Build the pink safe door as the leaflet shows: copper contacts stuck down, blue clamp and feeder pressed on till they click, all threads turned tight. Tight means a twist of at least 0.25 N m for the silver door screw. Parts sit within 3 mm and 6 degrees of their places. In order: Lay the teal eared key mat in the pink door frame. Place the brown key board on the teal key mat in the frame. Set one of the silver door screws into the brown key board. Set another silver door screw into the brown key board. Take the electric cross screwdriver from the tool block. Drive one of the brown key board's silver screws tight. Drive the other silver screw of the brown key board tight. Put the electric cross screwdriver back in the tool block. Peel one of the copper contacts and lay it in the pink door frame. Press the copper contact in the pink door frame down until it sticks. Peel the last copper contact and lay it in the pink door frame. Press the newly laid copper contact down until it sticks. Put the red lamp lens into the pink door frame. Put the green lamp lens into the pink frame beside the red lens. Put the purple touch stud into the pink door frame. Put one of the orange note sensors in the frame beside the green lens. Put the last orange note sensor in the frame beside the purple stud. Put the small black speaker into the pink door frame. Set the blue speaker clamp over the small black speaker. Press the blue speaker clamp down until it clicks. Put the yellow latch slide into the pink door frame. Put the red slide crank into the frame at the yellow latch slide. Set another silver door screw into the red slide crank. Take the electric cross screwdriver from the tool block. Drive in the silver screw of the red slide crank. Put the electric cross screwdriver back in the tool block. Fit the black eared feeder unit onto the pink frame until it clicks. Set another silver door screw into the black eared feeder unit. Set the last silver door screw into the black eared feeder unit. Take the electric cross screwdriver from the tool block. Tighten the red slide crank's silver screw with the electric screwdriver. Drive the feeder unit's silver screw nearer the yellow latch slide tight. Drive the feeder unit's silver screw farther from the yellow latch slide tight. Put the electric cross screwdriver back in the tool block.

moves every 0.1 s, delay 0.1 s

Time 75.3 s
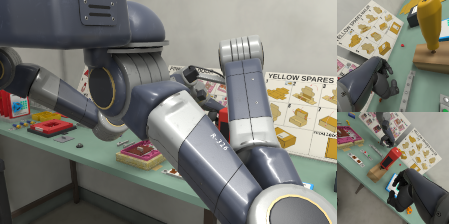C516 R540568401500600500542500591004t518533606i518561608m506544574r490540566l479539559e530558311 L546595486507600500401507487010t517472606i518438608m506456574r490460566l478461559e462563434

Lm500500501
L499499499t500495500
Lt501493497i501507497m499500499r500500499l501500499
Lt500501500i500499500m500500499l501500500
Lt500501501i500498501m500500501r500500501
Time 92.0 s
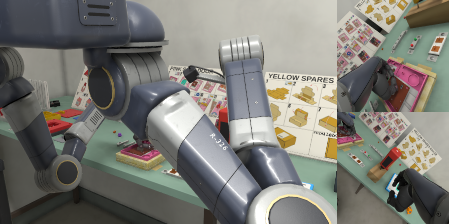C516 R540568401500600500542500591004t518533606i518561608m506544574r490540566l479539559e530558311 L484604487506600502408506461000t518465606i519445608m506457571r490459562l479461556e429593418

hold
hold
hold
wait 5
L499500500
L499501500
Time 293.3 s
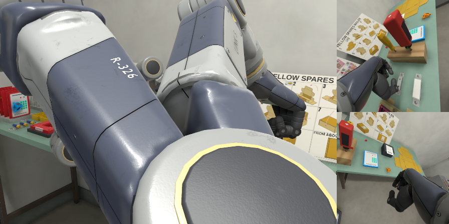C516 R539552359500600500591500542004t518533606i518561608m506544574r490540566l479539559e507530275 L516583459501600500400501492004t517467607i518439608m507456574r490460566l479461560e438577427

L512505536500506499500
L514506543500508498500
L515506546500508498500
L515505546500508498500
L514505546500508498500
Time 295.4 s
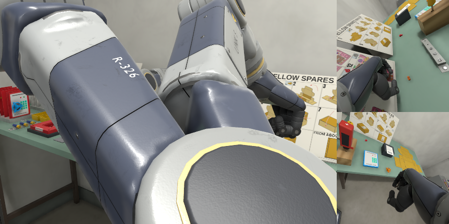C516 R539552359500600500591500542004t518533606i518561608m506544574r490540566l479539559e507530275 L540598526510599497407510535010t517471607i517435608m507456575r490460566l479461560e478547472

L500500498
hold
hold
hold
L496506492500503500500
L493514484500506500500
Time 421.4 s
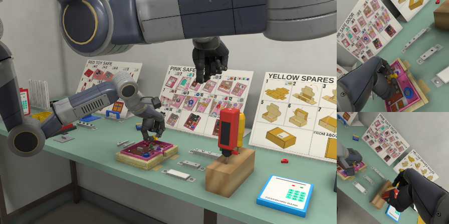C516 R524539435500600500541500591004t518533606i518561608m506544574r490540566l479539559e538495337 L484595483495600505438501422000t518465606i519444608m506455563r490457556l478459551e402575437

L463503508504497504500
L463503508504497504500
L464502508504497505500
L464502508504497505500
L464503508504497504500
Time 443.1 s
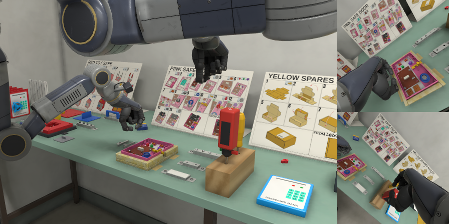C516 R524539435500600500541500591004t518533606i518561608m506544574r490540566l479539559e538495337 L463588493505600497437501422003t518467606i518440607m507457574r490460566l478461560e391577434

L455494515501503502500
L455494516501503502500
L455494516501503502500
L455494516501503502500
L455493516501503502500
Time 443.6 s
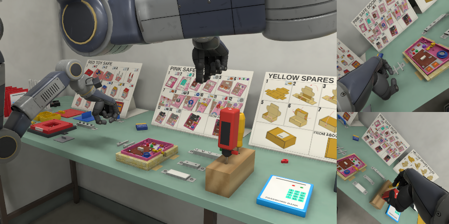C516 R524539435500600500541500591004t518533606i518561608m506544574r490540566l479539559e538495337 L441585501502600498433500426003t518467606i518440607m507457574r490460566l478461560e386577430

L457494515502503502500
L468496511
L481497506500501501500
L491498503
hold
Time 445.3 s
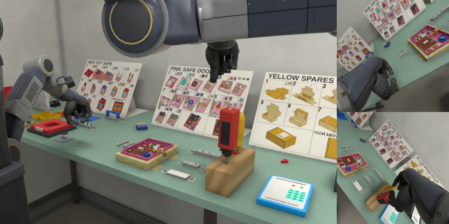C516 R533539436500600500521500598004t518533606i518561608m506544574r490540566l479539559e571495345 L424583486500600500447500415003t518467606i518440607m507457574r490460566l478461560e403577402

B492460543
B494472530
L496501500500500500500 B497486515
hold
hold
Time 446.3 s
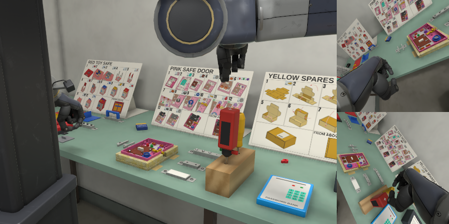C516 R538539439500600500509500600004t518533606i518561608m506544574r490540566l479539559e583495351 L423583475500600500458500409003t518467606i518440607m507457574r490460566l478461560e410577391

hold
hold
R508506504500499500500t500498500i500502500
R519514509500498500500t499493500i499507499
R529521514500497500500
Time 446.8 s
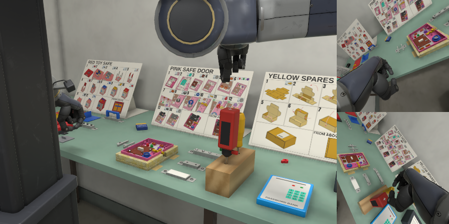C516 R540541440500600499508501600006t518532606i518562608m506544574r490540566l479539559e583498350 L423583475500600500458500409003t518467606i518440607m507457574r490460566l478461560e410577391

R534524518501496500500
R536526520501496500500t500499500i500501500e499518501
R536526519500497499500 Le500500500
R536526519500497499500
R536527519501496500500
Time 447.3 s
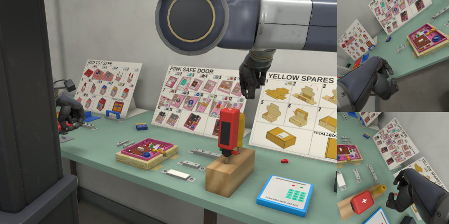C516 R559555451500600499501501600014t517526606i517568607m506544574r490540566l479539559e583509351 L423584475500600500458500409003t518467606i518440607m507457574r490460566l478461560e410577391

R536526519501496500500
R536526519501496499500e500514515
R536526519500496499500
R535526519500496499500
R534526519501496499500
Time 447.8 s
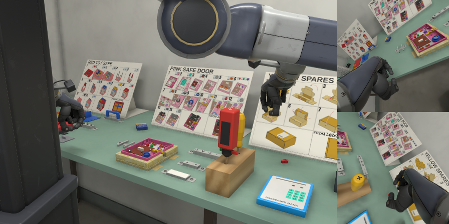C516 R582572463500600499493501600014t517527606i517568607m506544574r490540566l479539559e583518360 L423583475500600500458500409003t518467606i518440607m507457574r490460566l478461560e410577391

R534528518501497499500
R533531517501497500500
R531534516500496500500
R529536516500496499500e490514535
R525535514501496499500e489511537
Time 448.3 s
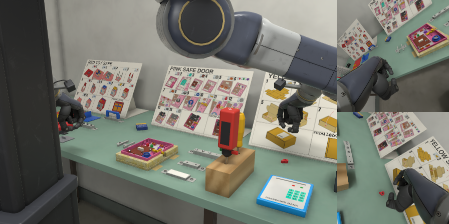C516 R600590472499600499485501599014t517527606i517568607m506544574r490540566l479539559e579528376 L423583475500600500458500409003t518467606i518440607m507457574r490460566l478461560e410577391

R518526509
R510515505500499499500
R504505501
hold
R499498499501500499500
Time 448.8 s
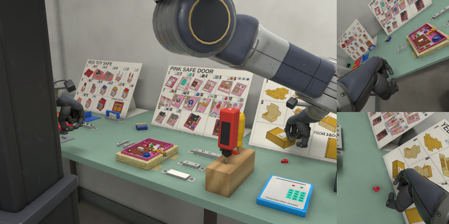C516 R606598475500600499483500599014t517527606i517568607m506544574r490540566l479539559e576531385 L423583475500600500458500409003t518467606i518440607m507457574r490460566l478461560e410577391

hold
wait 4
R499498499
hold
hold
hold
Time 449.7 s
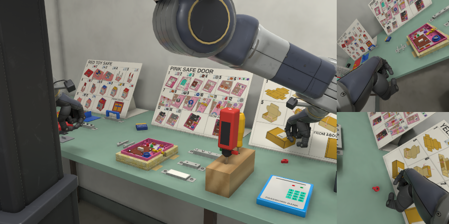C516 R606598475500600500483500598014t517527606i517568607m506544574r490540566l479539559e576531384 L423583475500600500458500409003t518467606i518440607m507457574r490460566l478461560e410577391

R490506498
R482514497
R480520497
R484522496
R490518498
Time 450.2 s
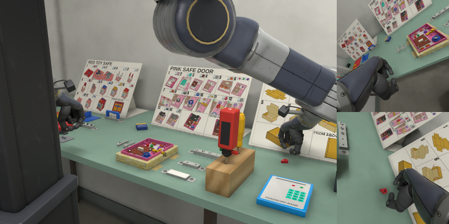C516 R598606474500600500483500598014t517527606i517568607m506544574r490540566l479539559e574536381 L423583475500600500458500409003t518467606i518440607m507457574r490460566l478461560e410577391

R496513499
R498508499
R499504499
R499500499500500500500
R499499499
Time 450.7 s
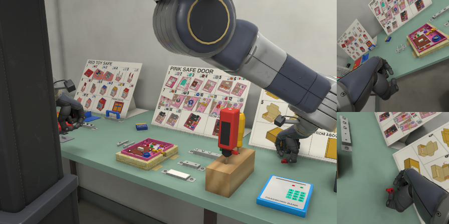C516 R598611474500600500483500598014t517527606i517568607m506544574r490540566l479539559e573538382 L423583475500600500458500409003t518467606i518440607m507457574r490460566l478461560e410577391

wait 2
R499500499
R499502499
R499502499
R499502499
hold
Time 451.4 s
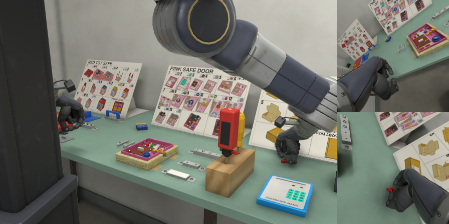C516 R598612474500600500483500598014t517527606i517568607m506544574r490540566l479539559e572539382 L423583475500600500458500409003t518467606i518440607m507457574r490460566l478461560e410577391

hold
hold
Rt500505500i500495500
hold
Ri500495500
Ri500495500
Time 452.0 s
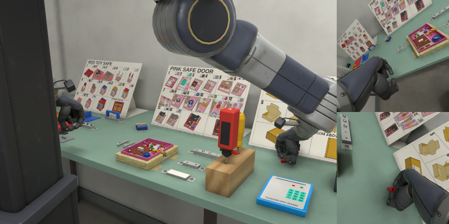C516 R598612474500600500483500598007t517531606i518563608m506544574r490540566l479539559e572539382 L423583475500600500458500409003t518467606i518440607m507457574r490460566l478461560e410577391

Rt500501500i500495500
Rt500502500i500495500
Rt500499500i500499500
Rt501502498i501498498m500500498r500500499l500500499
Ri501497498m500500497r500500497l501501498
Rt501505498i501496498m500500497l501500497
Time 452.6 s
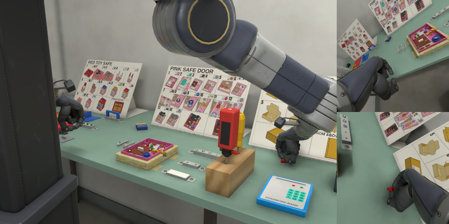C516 R598612474500600500483500598005t518532606i519560608m506544572r490540565l479539558e572539382 L423583475500600500458500409003t518467606i518440607m507457574r490460566l478461560e410577391

Ri501495498m500500497r500500497l501500497
Rt500505498i501494497m500500497r500500497
Ri501493497m500500497r500500497l500500498
Rt500506497m500500497r500500497l500501498
hold
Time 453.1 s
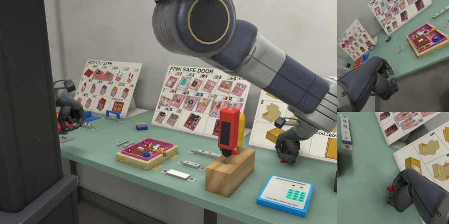C516 R598612474500600500483500598005t518532606i519560608m507544568r490540561l479539555e572539382 L423583475500600500458500409003t518467606i518440607m507457574r490460566l478461560e410577391

Ri501492496m500500497r500501497l500501498
R499499500
R499498500m500500497l500501498
Rm500501498r500501499
R499496499
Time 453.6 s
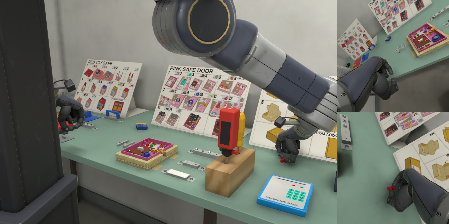C516 R598612474500600500483500598005t518532607i518560608m507544563r490541557l478541551e572539383 L423583475500600500458500409003t518467606i518440607m507457574r490460566l478461560e410577391

R499493499
R499487499r499501499l500501499
R499481499e507490497
R497472498e510485491
R494463497e512482488
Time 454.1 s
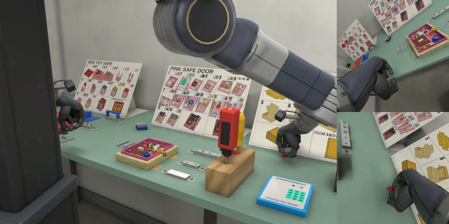C516 R597601474500600500483500598005t518532607i518560608m507545563r490542556l478542551e575534379 L423583475500600500458500409003t518467606i518440607m507457574r490460566l478461560e410577391

R488455495500502500500
R483451493500503500500
R480451492499503500500
R480451491499503501500e510473485
R480451492500503501500e509471487
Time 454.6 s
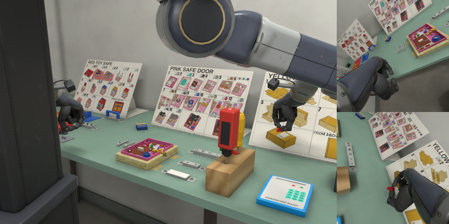C516 R589578471500600499487501599005t518532607i518560608m507545563r490542556l478542551e582522369 L423583475500600500458500409003t518467606i518440607m507457574r490460566l478461560e410577391

R480451492500503500500e507472489
R480450492500503500500e505474490
R479451491500503501500e504474491
R476454490500503501500e503473494
R471458488500503500500e502472492
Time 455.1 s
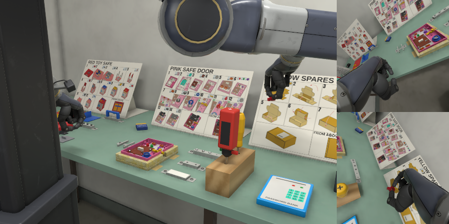C516 R578552466500600500494500600005t518532607i518560608m507545563r490542556l478542551e585507363 L423583475500600500458500409003t518467606i518440607m507457574r490460566l478461560e410577390

R463467485500503500500
R456478482499504501500
R453488480499504501500
R452495480500503500500e499485495
R451499480500503500500
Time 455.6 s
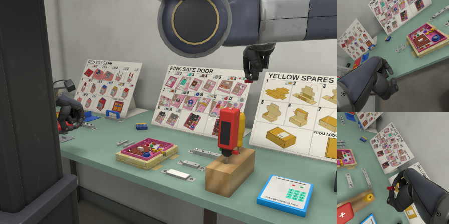C516 R553542456500600500501500600005t518532607i518560608m507545563r490542556l478542551e584497358 L423583475500600500458500409003t518467606i518440607m507457574r490460566l478461560e410577391

R450500479500503500500
R450500479500503501500
R451502480500503501500e499488516
R455514481499503500500
R462524484499503500500
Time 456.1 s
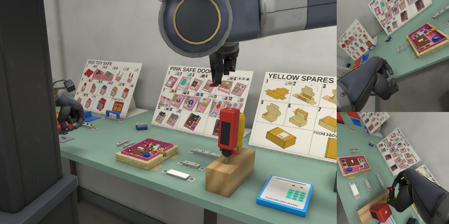C516 R527546445501600499506501600005t518532607i518560608m507545563r490542556l478542551e584491365 L423583475500600500458500409003t518467606i518440607m507457574r490460566l478461560e410577391

R474522489500502501500
R485515494500501501500
R493507496
hold
hold
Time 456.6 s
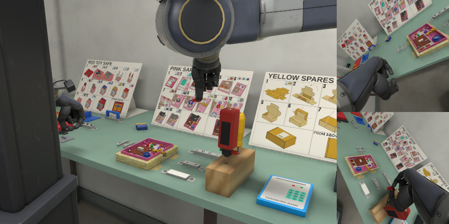C516 R522552443500600499508501600005t518532607i518560608m507545563r490542556l478542551e584494371 L423583475500600500458500409003t518467606i518440607m507457574r490460566l478461560e410577391

hold
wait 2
R500500499
R500501499
hold
hold
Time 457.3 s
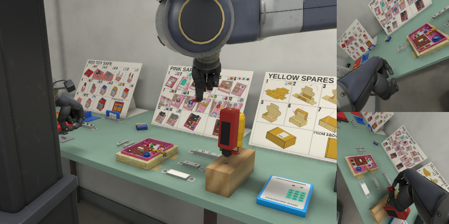C516 R522552443500600499508501600005t518532607i518560608m507545563r490542556l478542551e584495371 L423583475500600500458500409003t518467606i518440607m507457574r490460566l478461560e410577391

hold
B501503500
B505513500
B510526500
B514538500
B518548500
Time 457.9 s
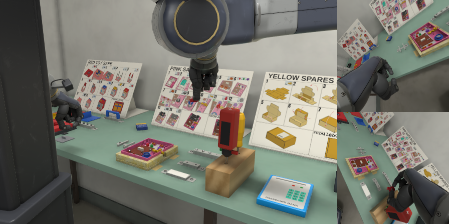C516 R516552447499600500508500600005t518532607i518560608m507545563r490542556l478542551e575495378 L418583479499600500458500409003t518467606i518440607m507457574r490460566l478461560e402577397

R496499501500500499500 B521554500
B521556499
B520554499
B518549500
B515540500
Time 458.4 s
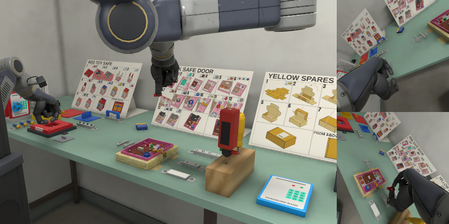C516 R490552466500600499508501600005t518532607i518560608m507545563r490542556l478542551e550494395 L391584498500600500457500410003t518467606i518440607m507457574r490460566l478461560e376577415

B511529500
B506516500
hold
Rt499506497m500500499r500501500
hold
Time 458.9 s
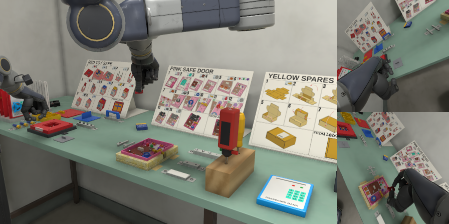C516 R480552472500600499508501600005t518532607i518560608m507545563r490542556l478542551e543494399 L382583504500600500457500410003t518467606i518440607m507457574r490460566l478461560e369577420

hold
hold
hold
hold
hold
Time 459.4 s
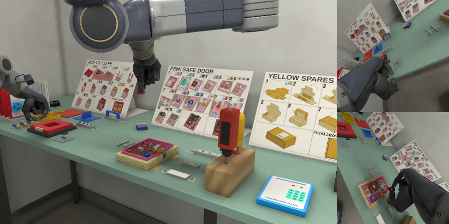C516 R481552472500600499508501600005t517532607i518560608m507545562r490543556l478542551e543494400 L382584504500600500458500409003t518467606i518440607m507457574r490460566l478461560e369577420

hold
hold
R502504503500505500500
R506509508500510500500
R509514512500514500500
